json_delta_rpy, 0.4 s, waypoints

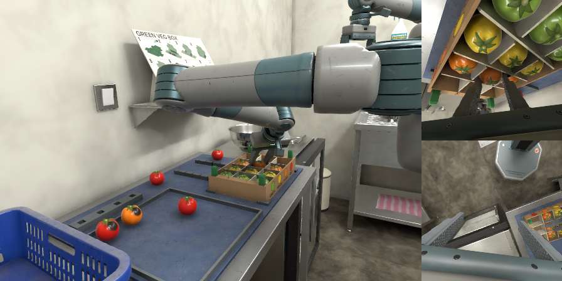R 490 -255 380, 0 0 -100, 0 100 0, 128. L 591 122 73, 64 -17 -75, 25 97 0, 47. Base. Camera -189 709 405, 87 -43 -24, -46 -89 -5

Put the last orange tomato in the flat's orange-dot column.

{"right": {"position": {"x": 0.5, "y": -0.5, "z": -0.4}}, "left": {"position": {"x": 0.0, "y": 0.2, "z": -1.3}, "rotation": {"roll": 0.0, "pitch": -0.2, "yaw": 0.1}, "grip": 0.49}, "base": {"forward": 0.5, "left": 0.1, "turn_left": 0.0}}
